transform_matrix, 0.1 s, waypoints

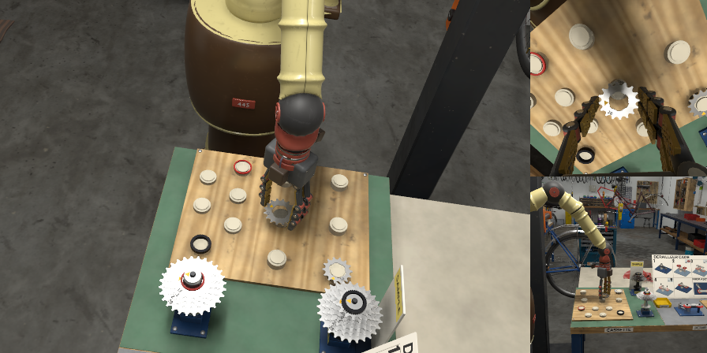R 596 116 56, 1 0 -100, 54 84 0, 66. Base. Camera 1315 48 1023, -64 2 -77, -8 99 10
matrix: -0.844 0.536 0.006 0.596 0.536 0.844 0.001 0.116 -0.005 0.004 -1.000 0.056; gripper: 0.066
base: 0.000 0.000 0.000

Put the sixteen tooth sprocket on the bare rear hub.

matrix: -0.898 0.440 0.005 0.649 0.440 0.898 0.003 0.082 -0.004 0.005 -1.000 0.112; gripper: 0.059
base: 0.001 0.000 0.000
